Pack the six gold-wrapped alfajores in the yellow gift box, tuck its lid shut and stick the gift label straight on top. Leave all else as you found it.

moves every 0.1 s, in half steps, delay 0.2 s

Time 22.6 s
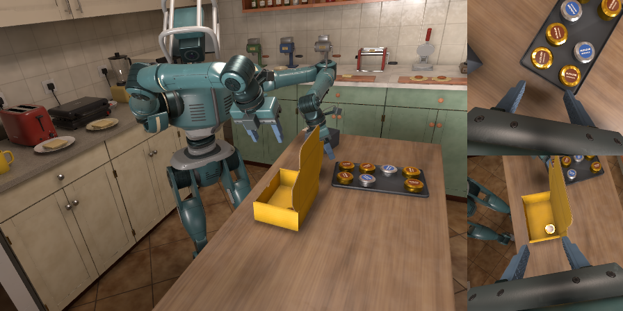C527 R520582437529589536588490453060e441541457 L587637511538592498496499400070e595575580

L606504471499490499500
L606502471499490499500
L606502471499492499500
L605502473500492500500
L605504473500490500500
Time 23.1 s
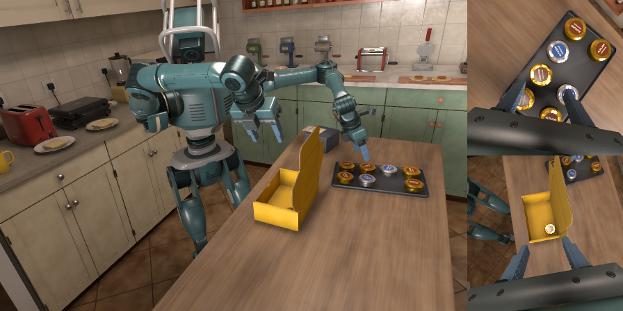C527 R520582437529589536588490453060e441541457 L615638505538593502506500400070e595575579

L607502470499490499500
L605504470499492499500
L602504470499492499500
L588518474500492500500
L571530478499494499500
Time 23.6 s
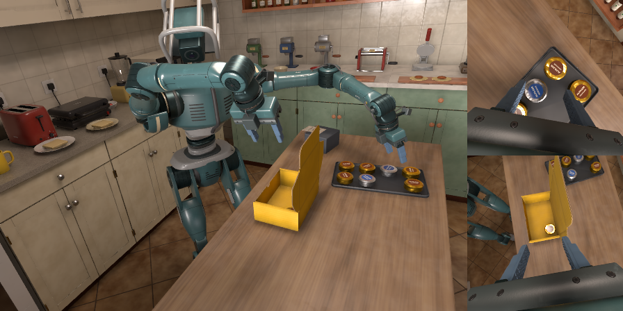C527 R520582437529589535588490453060e441541457 L643639499537593506515500401070e594576566

L540524485499496499500
hold
hold
L499502499
L500506500
